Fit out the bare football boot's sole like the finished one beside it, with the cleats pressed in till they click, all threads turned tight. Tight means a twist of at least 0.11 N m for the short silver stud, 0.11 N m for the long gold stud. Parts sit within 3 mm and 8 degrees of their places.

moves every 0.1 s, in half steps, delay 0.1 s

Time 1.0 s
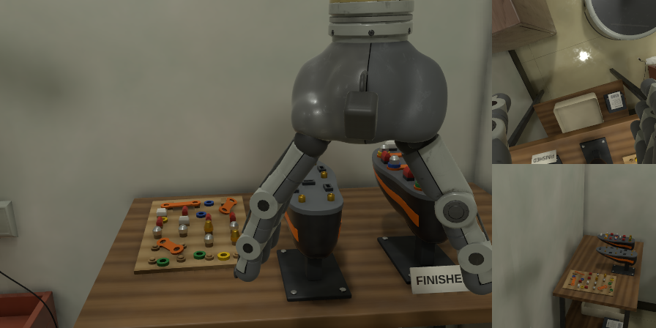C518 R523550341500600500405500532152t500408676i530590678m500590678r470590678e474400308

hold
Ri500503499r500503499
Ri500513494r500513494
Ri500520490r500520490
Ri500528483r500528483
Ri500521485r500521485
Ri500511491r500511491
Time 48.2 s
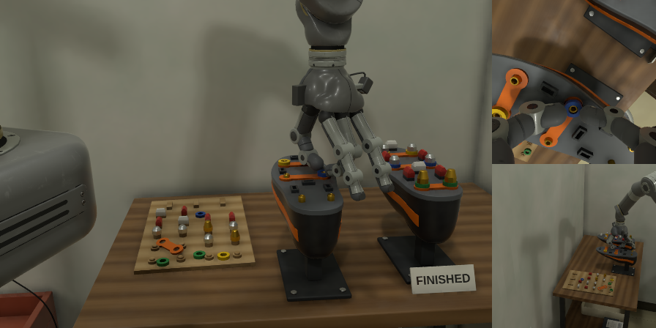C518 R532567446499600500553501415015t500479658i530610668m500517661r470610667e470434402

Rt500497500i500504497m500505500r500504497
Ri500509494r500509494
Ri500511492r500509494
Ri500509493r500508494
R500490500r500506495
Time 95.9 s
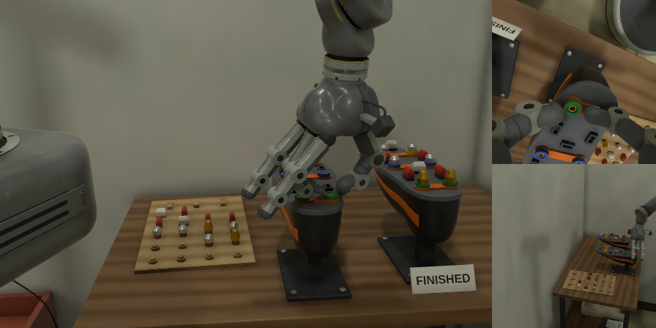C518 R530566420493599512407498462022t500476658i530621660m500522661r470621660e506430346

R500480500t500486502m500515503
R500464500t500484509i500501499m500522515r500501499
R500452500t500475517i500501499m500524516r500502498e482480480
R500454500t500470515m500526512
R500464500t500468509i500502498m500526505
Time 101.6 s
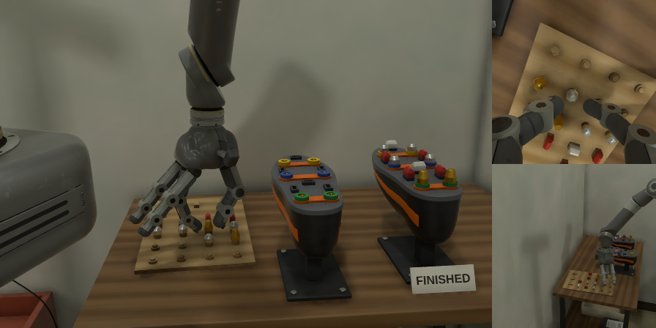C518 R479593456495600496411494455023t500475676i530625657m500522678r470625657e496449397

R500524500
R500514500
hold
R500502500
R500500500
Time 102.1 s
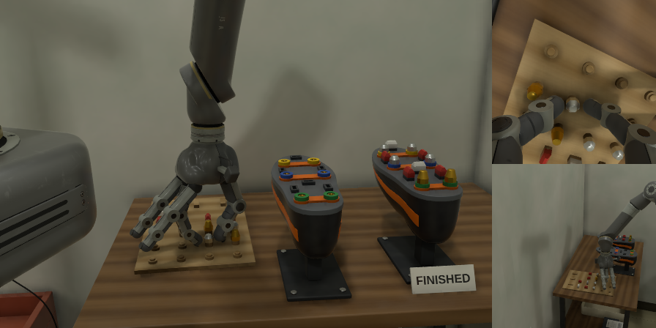C518 R480598456495600497411494455023t500475676i530625657m500522678r470625657e497452399

Rt500505500m500496500
hold
Rt500506500m500496500
Rt500506500m500496500
Rt500501500m500496500
Rt500502499i500499501m500497499r500499501
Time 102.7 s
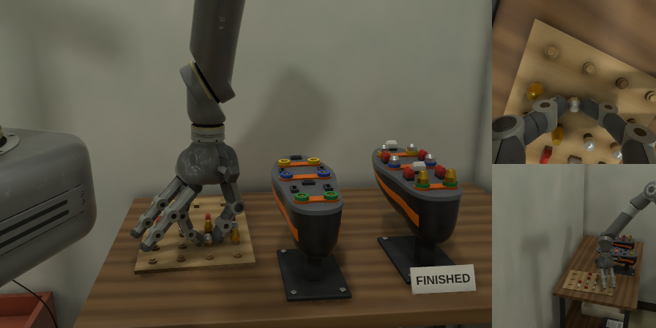C518 R480598456495600497411494455014t500481677i530625657m500518678r470625657e497452399

Rt500503498i500496504m500496498r500496504
Rt500505498i500494505m500495498r500494505
Ri500494505r500494505
hold
hold
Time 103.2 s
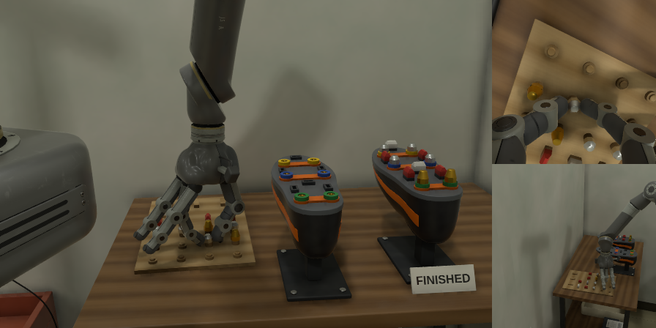C518 R480598456495600497411494455013t500481676i530616665m500517678r470616664e497452399

R500482500i500502499r500502499
R502460499
R510442497500498500500
R521428492500496500500
R540414489500492500500i500498501r500498501
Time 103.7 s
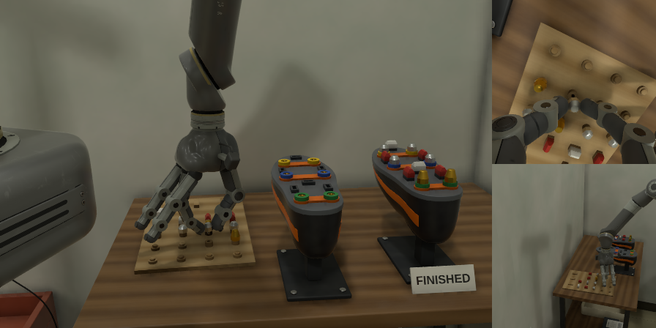C518 R481589456495600497411494454013t500481676i530617664m500518678r470617664e496444392

R556400484500490500500
R561394481498488501500i500497502r500497502
R562396480498488501500i500496503r500496503
R571406480498488501500
R583424475498488501500
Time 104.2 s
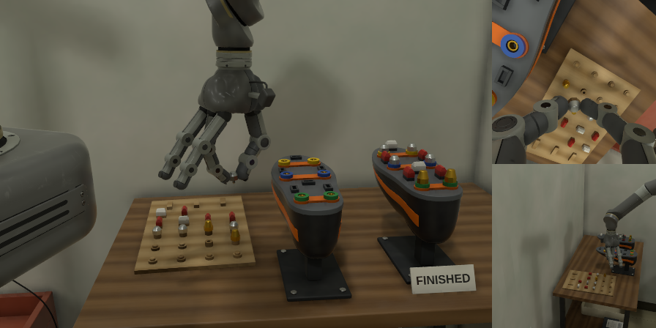C518 R499559451496600496417494444013t500481676i530612667m500518678r470612667e496430374

R589462474498488501500
R583498475500492500500
R552524486500496500500
R520532495
R503522501
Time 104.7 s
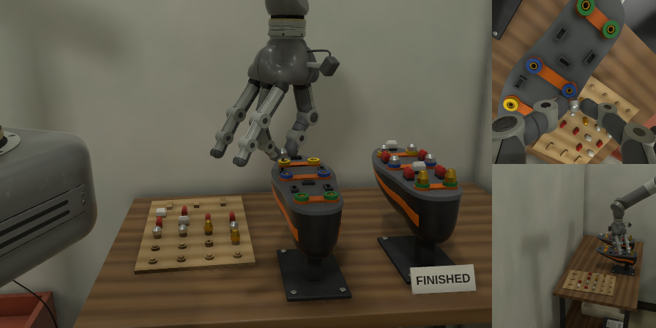C518 R515557446495600496421494439013t500481676i530611668m500518678r470611668e501432369

hold
R499500498
hold
R500502500
R503508501
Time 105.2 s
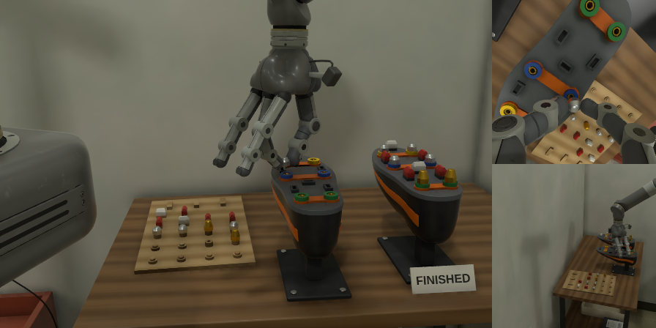C518 R515559446495600496421494439013t500481676i530611668m500518678r470611668e501433370

R504516500
R504516500
R502512499
R500506500
hold
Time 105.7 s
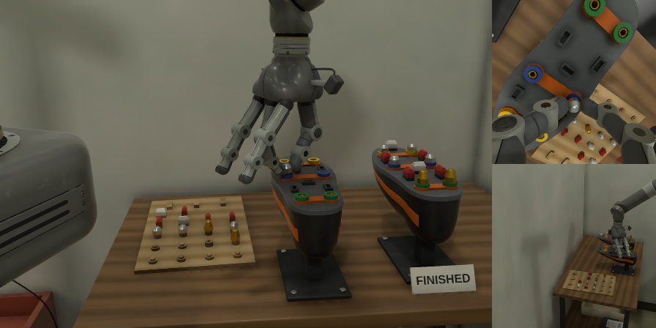C518 R516562446495600496421494439013t500481676i530611668m500517678r470611668e503434371

hold
R499502498500526500500
R498502497500558500500e496494498
R497500499500580500500
R497500499500596500500
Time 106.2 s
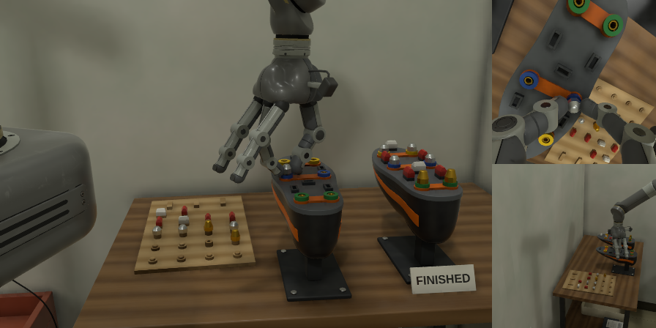C518 R516562446495600497407494464013t500481676i530611668m500517678r470611668e501433371

R497502499500602500500
R499500498500602500500
R499500498500602500500
R498500501502604499500
R498500501502602499500
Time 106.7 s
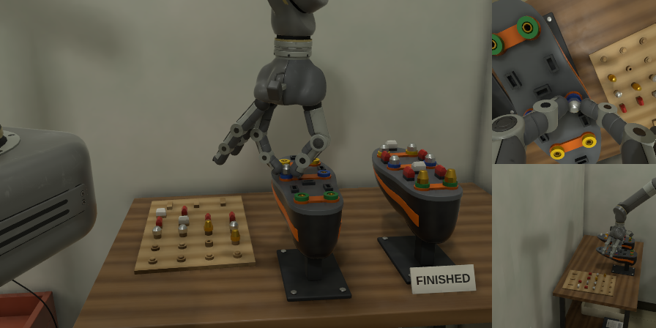C518 R516562446495600503418494557013t500481676i530611668m500517678r470611668e494427373

R498500501500602500500
R500500500500602500500
R500500500500602500500
R500500500502602499500
R500500500502602499500
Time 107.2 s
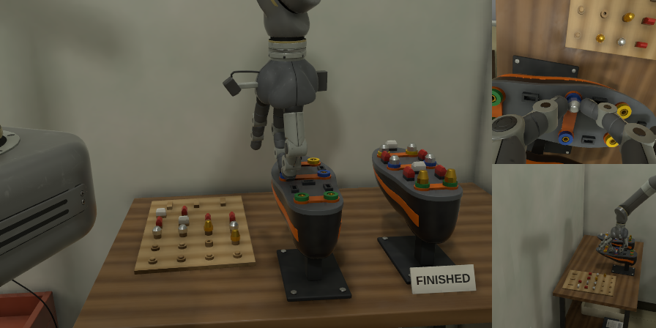C518 R516562446500600506502494600013t500481676i530611668m500517678r470611668e483423379

R501500502500602500500
R501500502500602500500
R500500500500602500500
R500500500500604500500
R502502499499606498500e467504531
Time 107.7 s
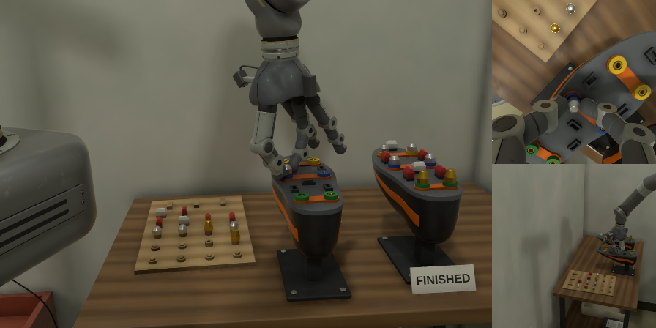C518 R515562446505600503589494544013t500481676i530611668m500517678r470611668e472422387

R502500499499608498500
R502500499500608500500
R502500499500606500500
R502500499499608498500
R502500499499608498500
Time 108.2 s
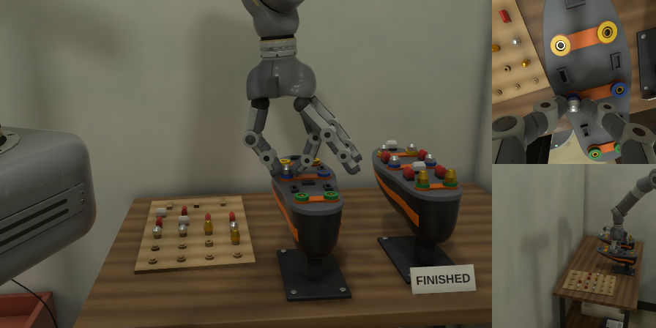C518 R516562446505600497589494455013t500480676i530611668m500517678r470611668e463425396

R502500499500608500500
R501502497500608500500
R501500497499606498500
R501500497499606498500
R501502497500608500500e481516520
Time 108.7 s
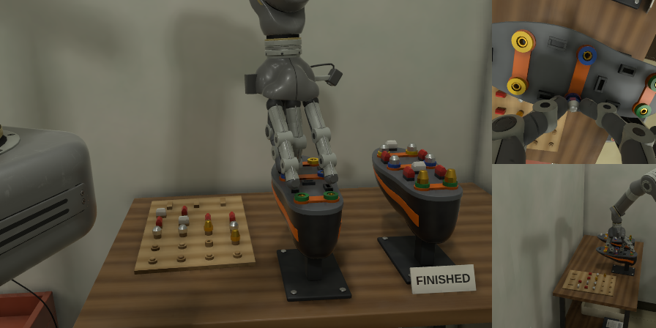C518 R516562446501600493506493400013t500480676i530611668m500517678r470611668e456429404

R501502497500608500500
R501500497500600500500
R499500498500584500500
R499500498500560500500
R499500498500528500500
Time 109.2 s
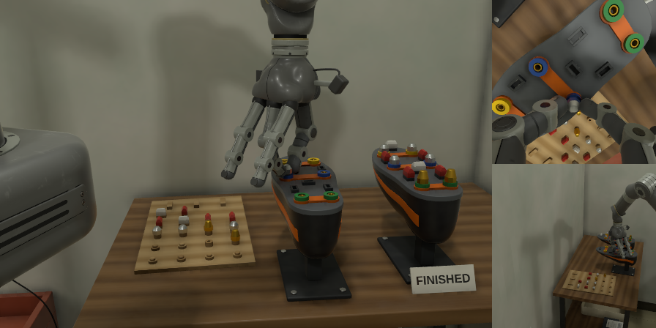C518 R516562446495600496422494437013t500480676i530611668m500517678r470611668e451433409

hold
hold
R499500498500500500500t500503499m500497499
Rt500501500m500499500
Rt500499500m500501500
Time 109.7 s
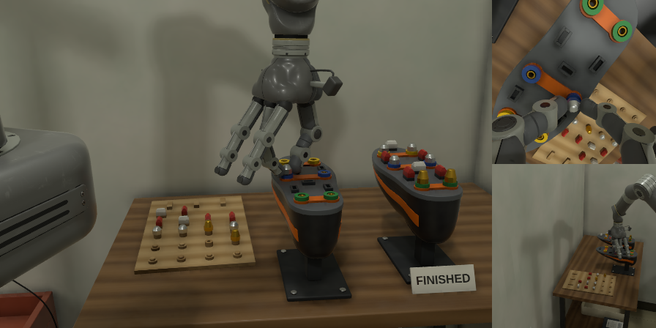C518 R516562446495600496420494440014t500480676i530611668m500517678r470611668e450433409

Rt500497500m500503500
Rt500497500m500503500
hold
Rt500498500
hold
R500500500500490500500
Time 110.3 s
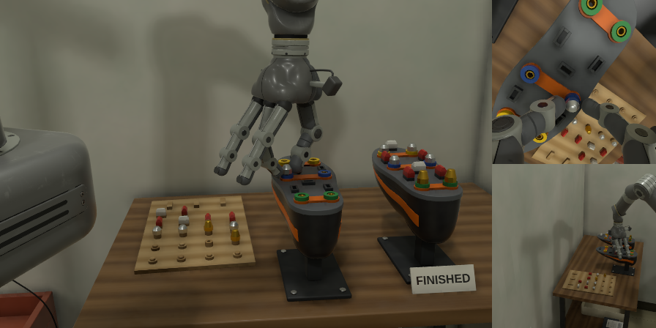C518 R515562446495600496420494440020t500477676i530611668m500520678r470611668e450433409

R500496500500464500500
R502494499500436500500t500499500
R502496499500412500500i500505496r500505496
R500498500498398501500t500500499i500509493m500501500r500509493
R498500501498394501500t500501500i500511492r500511492e527482475
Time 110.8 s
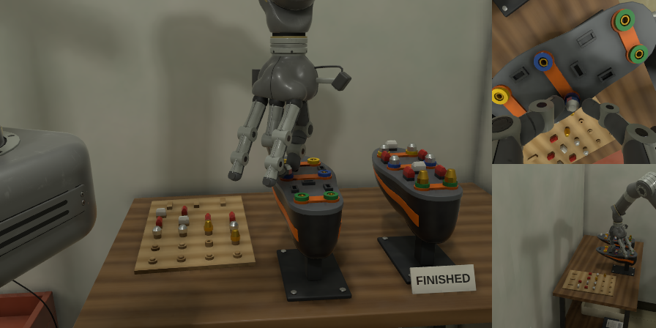C518 R516561445499600493474493404021t500476676i530615665m500520678r470615665e454430405

R501498502500392500500t500501500i500508494r500508494
R502498499500394500500i500505496r500505496
R500500500500394500500i500502498r500502498
R498500501500392500500i500501499r500501499
R500498500500392500500i500502498r500502498
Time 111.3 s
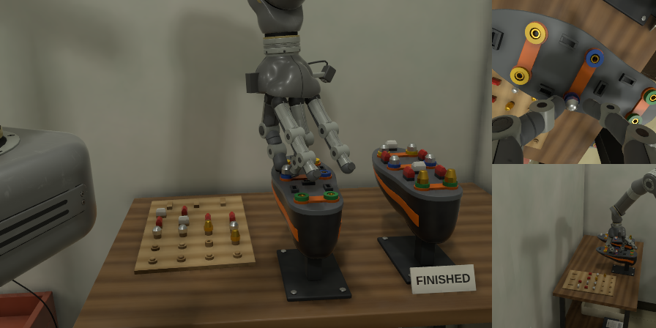C518 R516561446505600495562493422021t500477676i530622659m500521678r470623659e461425397

R499500498498394501500
R500500500498394501500
R500500500501394502500
R501500497501394502500
R501500497500392500500
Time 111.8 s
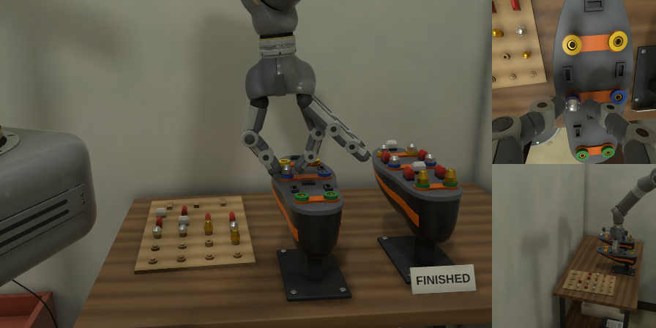C518 R516561446507600501597493523021t500477676i530622659m500521678r470622659e469422389

R500500500500394500500
R500500500498396501500r500503497
R502500499498398501500e546504467
R500500500501398502500
R500500500501398502500
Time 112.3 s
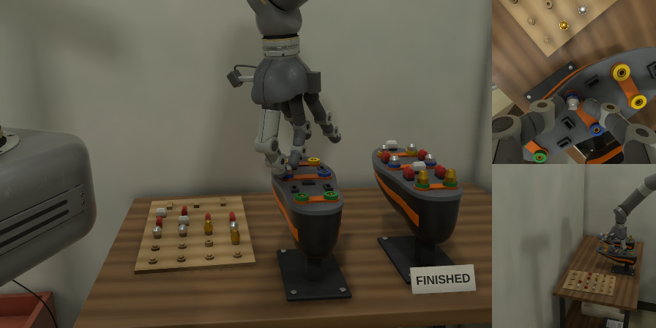C518 R516561446503600505541494591021t500477676i530622659m500521678r470622659e481422380

R500500500500398500500
R500500500500398500500
R500500500498398501500r500504496
R502500499498398501500
R500500500500398500500
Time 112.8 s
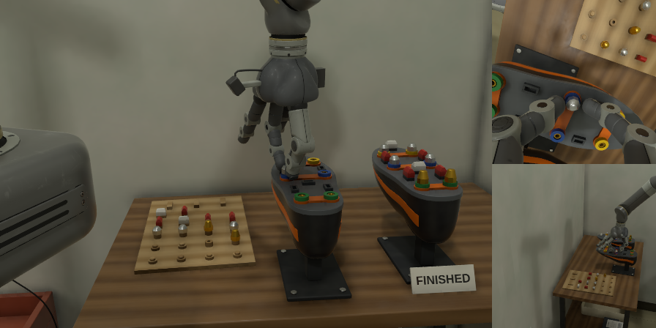C518 R515561446497600505447494584021t500477676i530622659m500521678r470622659e491426374

R500500500500398500500
R500500500500398500500
R500502500498398501500
R500502500498396501500i500503497
R500502500500394500500t500502500i500502498m500498500r500502498
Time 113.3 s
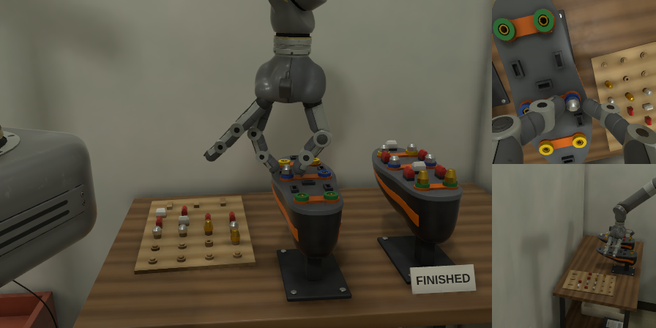C518 R516561446494600499401494492021t500477676i530622659m500521678r470622659e499431371

R500504500500406500500t500505500m500495500
R500504500500426500500t500505500m500495500
R498502501500454500500t500501500i500503497m500495500r500503497
R498500501500482500500t500499500m500495500
Rt500504498i500502498m500496498r500503497
